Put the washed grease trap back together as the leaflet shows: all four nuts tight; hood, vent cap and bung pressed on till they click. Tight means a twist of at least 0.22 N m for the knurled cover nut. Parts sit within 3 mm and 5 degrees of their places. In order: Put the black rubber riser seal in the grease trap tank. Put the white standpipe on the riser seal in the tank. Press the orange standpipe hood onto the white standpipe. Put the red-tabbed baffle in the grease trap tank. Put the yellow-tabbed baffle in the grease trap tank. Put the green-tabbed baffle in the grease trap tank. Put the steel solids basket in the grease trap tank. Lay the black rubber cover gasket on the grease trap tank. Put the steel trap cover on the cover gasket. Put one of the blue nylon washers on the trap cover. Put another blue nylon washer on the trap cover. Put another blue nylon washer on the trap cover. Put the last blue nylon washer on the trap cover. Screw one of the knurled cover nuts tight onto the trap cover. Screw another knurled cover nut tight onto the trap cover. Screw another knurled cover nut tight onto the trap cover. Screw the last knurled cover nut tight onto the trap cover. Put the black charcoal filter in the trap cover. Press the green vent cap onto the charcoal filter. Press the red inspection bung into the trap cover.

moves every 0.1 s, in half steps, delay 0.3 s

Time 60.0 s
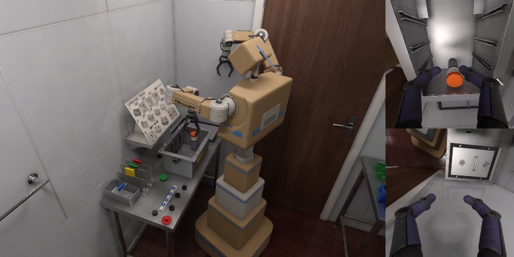C533 R558665686500600500406500533055t500464646i500535646e609594659 L497738596500600503405500533028t500523645i500479646e471645554

L429486417498462500500t500504502i500493503
L427488421498464498500
L427488423498464498500
L423490423498464500500i500496501
L424490427498466502500e497492421
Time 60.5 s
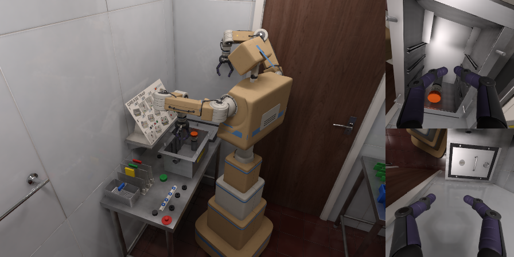C533 R558665685500600500406500533055t500464646i500535646e609594659 L479735575500600502400500500021t500520645i500482646e461644528

L422490429498464500500t500501500
L420488430498464500500
L420488432498464502500
L422490434498464502500
L422490436498464502500
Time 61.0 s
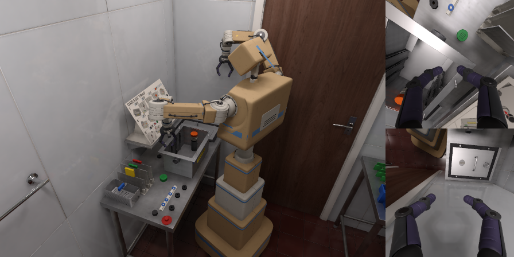C533 R558665685500600500406500533055t500464646i500535646e609594659 L458733555501600502406501467027t500522646i500478647e460643505

L421490438500462502500
L425490445500464502500
L426490451498464502500e499492508
L429490461498464502500
L430490471498462502500
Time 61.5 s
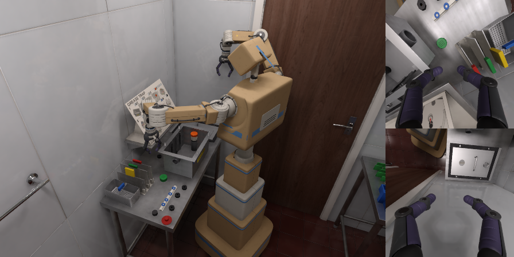C533 R558665685500600500406500533055t500464646i500535646e609594659 L437731538501600501422501438028t500523646i500478647e462644495

L440494492498462502500
L446498515498464502500
L456510536498466502500
L466522545500468504500
L481532534500476504500
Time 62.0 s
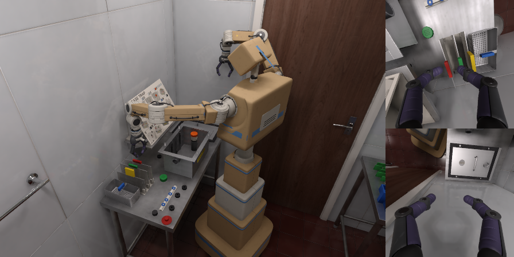C533 R558665685500600500406500533055t500464646i500535646e609594659 L419730534501600500447501415028t500523646i500478647e460643504

L492532517500486502500
L502520504
hold
hold
L504496500
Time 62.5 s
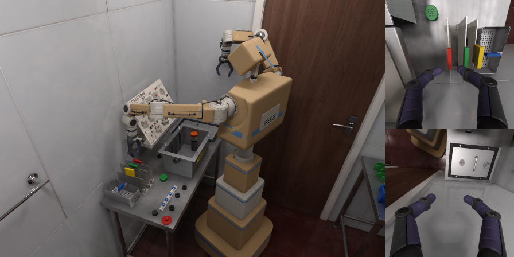C533 R558665685500600500406500533055t500464646i500535646e609594659 L413738540500600500463500407028t500523646i500478647e460649518

hold
hold
hold
hold
L508496499
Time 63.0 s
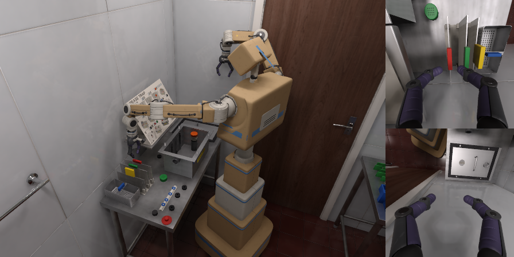C533 R558665685500600500406500533055t500464646i500535646e609594659 L413738541500600500462500407028t500523646i500478647e460649518

L510494501
hold
hold
L508516497500498500500
L509536495
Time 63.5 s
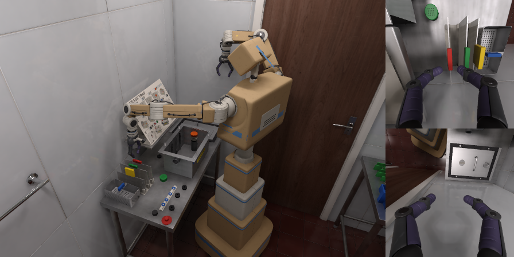C533 R558665685500600500406500533055t500464646i500535646e609594659 L414737541500600500462500407028t500523646i500478647e460649518

L507544495
L506540499
L506532499
L506524501
L504510500
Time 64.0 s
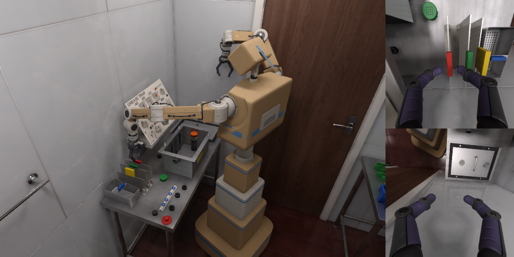C533 R558665685500600500406500533055t500464646i500535646e609594659 L414746540500600500463500407028t500523646i500478647e460654519

hold
hold
L506496499
Lt500496500i500505500
hold
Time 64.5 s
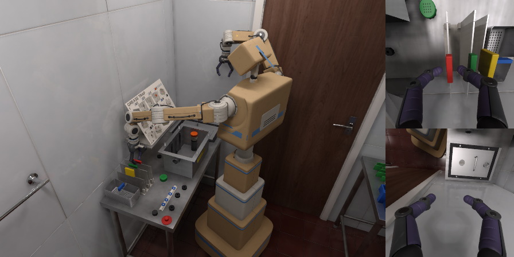C533 R558665685500600500406500533055t500464646i500535646e609594659 L414750540500600500463500407028t500523646i500478647e460657521

Lt500496500i500505500
Lt500496500i500505500
Lt500496500i500505500
Lt500496500i500505500
Lt500496500i500505500
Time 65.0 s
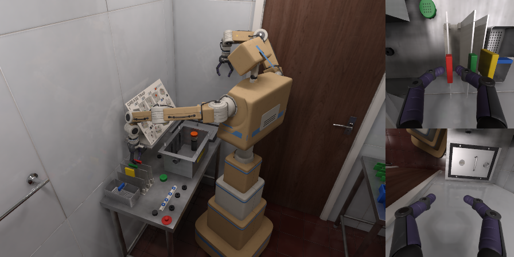C533 R558665685500600500406500533055t500464646i500535646e609594659 L414750540500600500463500407018t500518646i500484647e460657520

Lt500496500i500505500
Lt500498500i500501500
Lt500493497i500512495
Lt500486493i500523488
Lt500480489i500531481
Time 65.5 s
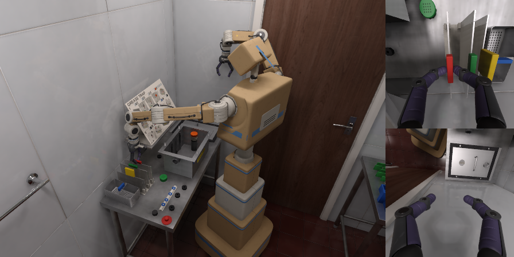C533 R558665685500600500406500533055t500464646i500535646e609594659 L414750540500600500463500407009t500514646i500488647e460657520

Li500530482
Lt500480490
hold
L506492501
L506486499i500530483
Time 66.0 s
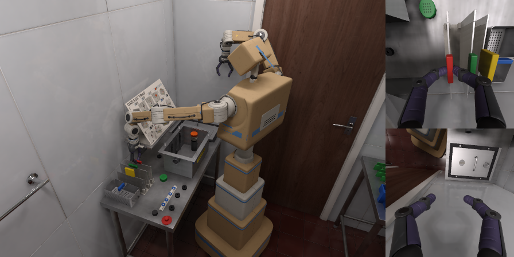C533 R558665685500600500406500533055t500464646i500535646e609594659 L414750540500600500463500407006t500512645i500490646e460657520

L506468499
L506452499
L506442499
L513438495
L536432483498502500500
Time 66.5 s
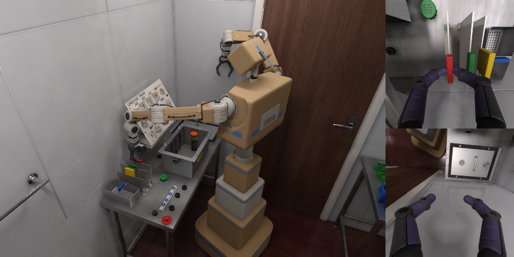C533 R558665685500600500406500533055t500464646i500535646e609594659 L414745540500600500463500407006t500512645i500490646e460653518

L561434468498504500500e506448414
L583442453500504500500e516454395
L597454449500504498500e523470400
L602458457500506498500e528480412
L603456475498506498500e526482436
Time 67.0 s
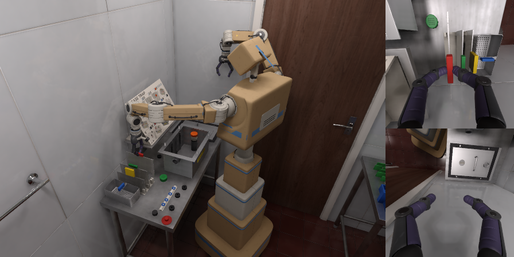C533 R558665685500600500406500533055t500464646i500535646e609594660 L424730534499600500461499408006t500512645i500490646e461642499

L605450496498506496500e520480458
L601442513498506496500e512470483
L596438531e503456508
L592438543498504498500e498448526
L588436552498506498500e498432542
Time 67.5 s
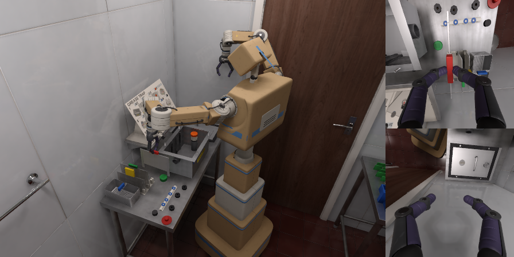C533 R558665685500600500406500533055t500464646i500535646e609594659 L452717531499600500456499410006t500512645i500490646e468637482

L579438556e501426554
L579436562498504496500e504426565
L576440567500504496500e509426571
L574444573500506498500e519422580
L569450579500506498500e524430589
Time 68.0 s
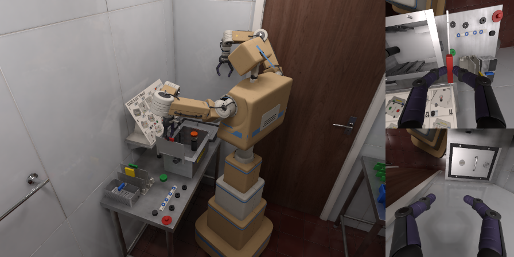C533 R558666685500600500406500533055t500464646i500535646e609594659 L472701545498600499453498412006t500512645i500490646e468620493

L558462590498506498500
L545478599500506496500
L529506601500506496500
L516528590500506498500
L507540559
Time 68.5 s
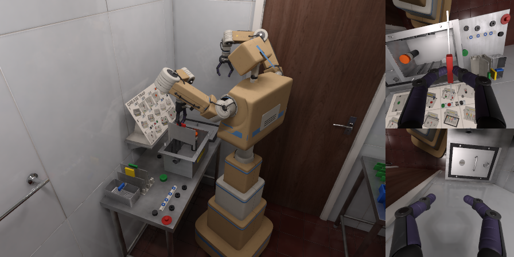C533 R558665685500600500406500533055t500464646i500535646e609594659 L485693565498600498449497414006t500512645i500490646e473605516

L505538531502504500500
L503522506
hold
hold
hold
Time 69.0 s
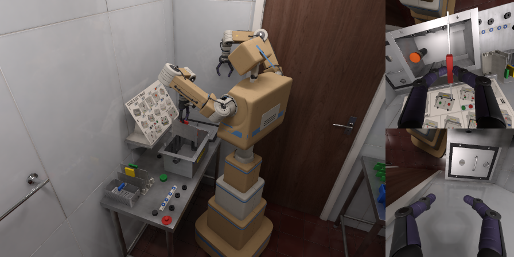C533 R558666686500600500406500533055t500464646i500535646e609594659 L487701579499600497446497416006t500512645i500490646e473609532

hold
hold
L500498500
hold
L500496498
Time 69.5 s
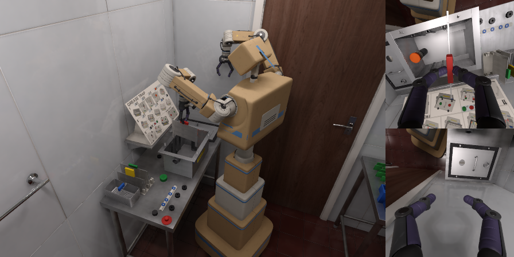C533 R558666686500600500406500533055t500464646i500535646e609594659 L487701579499600498446498416006t500512645i500490646e473609532

hold
hold
hold
L502500498
L502504498
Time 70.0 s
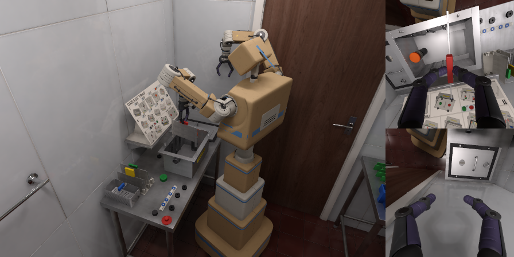C533 R558666685500600500406500533055t500464646i500535646e609594659 L487702579499600498446498416006t500512645i500490646e473609532

L504506498502500498500
L504506498
L502508498502498498500
L502508498
L504508498
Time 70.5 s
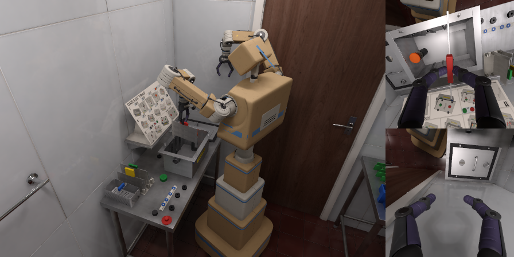C533 R558666685500600500406500533055t500464646i500535646e609594659 L487704579500600499446499416006t500512645i500490646e472611532

L504508498
L502508498
L502508498
L502504498500492500500
L502500498500484500500
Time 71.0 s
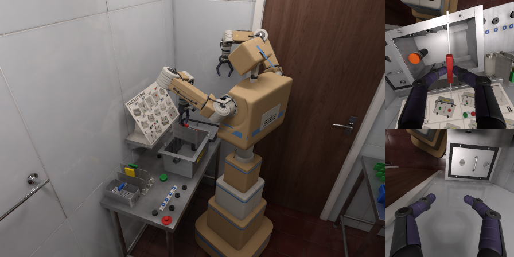C533 R558666686500600500406500533055t500464646i500535646e609594659 L487707579501600499446499416006t500512645i500490646e471613532

L502498500502478500500
L502498500502476500500
L502500498500482500500
L502504498500490500500
L502508498
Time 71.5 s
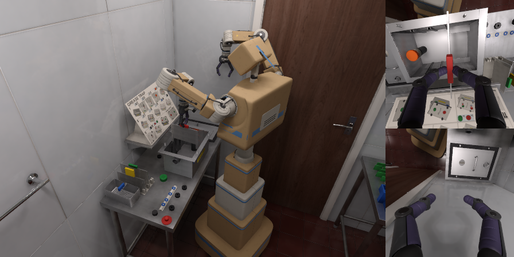C533 R558666685500600500406500533055t500464646i500535646e609594659 L487708579501600500459500409006t500512645i500490646e470614533

L502508498500498500500
L502508498
L502506498
hold
hold
